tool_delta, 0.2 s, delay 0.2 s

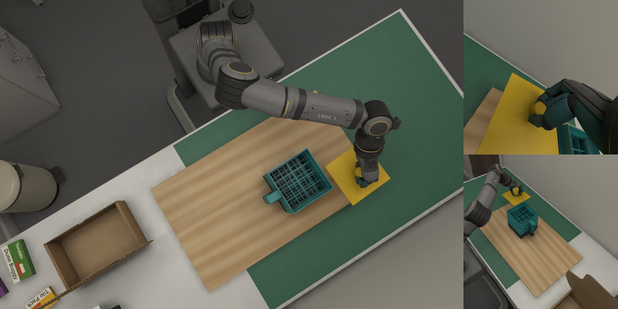R 347 895 78, 0 100 -1, 19 -1 -98, 15, tips 13 23 104, 17 51 105, 3 51 106. Base. Camera 1045, 0 99 14, 100 0 0

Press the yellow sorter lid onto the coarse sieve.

R406496429495498504485t501517495i500489496m500493498
